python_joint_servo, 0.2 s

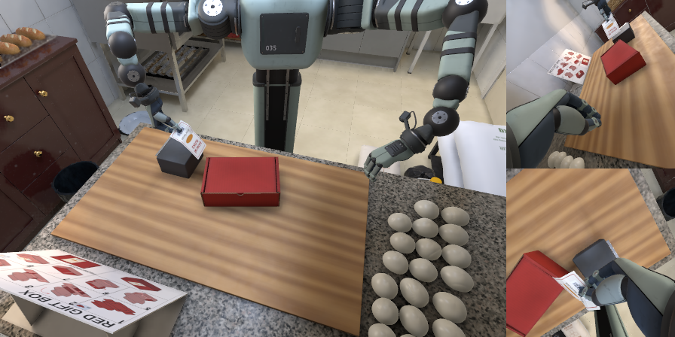R joints 55 92 128 121 77 -19 44, 352 -328 942, 19 83 -52, -11 -51 -86, 0, tips 13 34 104, 19 41 105, 3 43 104, -11 38 102. L joints 117 52 38 91 14 -37 -100, 514 224 928, -1 -16 -99, -35 93 -15, 0, tips 12 -37 104, 18 -45 105, 3 -41 105, -10 -42 102. Torso joints 735. Base. Camera 1022 -69 1514, -67 -3 -75, -2 100 -2
right.servo_j([0.960, 1.614, 2.239, 2.103, 1.340, -0.328, 0.769])
right.gripper.move(0.000)
right.move_thumb(0.013, 0.034, 0.104)
right.move_index(0.019, 0.041, 0.105)
right.move_middle(0.003, 0.043, 0.104)
right.move_ring(-0.011, 0.038, 0.102)
left.servo_j([2.045, 0.902, 0.659, 1.597, 0.239, -0.651, -1.751])
left.gripper.move(0.000)
left.move_thumb(0.012, -0.037, 0.104)
left.move_index(0.018, -0.045, 0.105)
left.move_middle(0.003, -0.041, 0.105)
left.move_ring(-0.010, -0.042, 0.102)
torso.move(0.735)
base.move(0.000, 0.000, 0.000)

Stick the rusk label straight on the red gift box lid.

right.servo_j([1.165, 1.391, 2.107, 2.060, 1.434, -0.267, 0.832])
right.gripper.move(0.001)
right.move_thumb(0.014, 0.050, 0.098)
right.move_index(0.016, 0.031, 0.101)
right.move_middle(0.004, 0.038, 0.102)
right.move_ring(-0.011, 0.039, 0.102)
left.servo_j([2.046, 0.897, 0.653, 1.610, 0.228, -0.656, -1.784])
left.move_thumb(0.012, -0.040, 0.103)
left.move_index(0.017, -0.042, 0.104)
left.move_middle(0.004, -0.040, 0.104)
left.move_ring(-0.010, -0.043, 0.102)
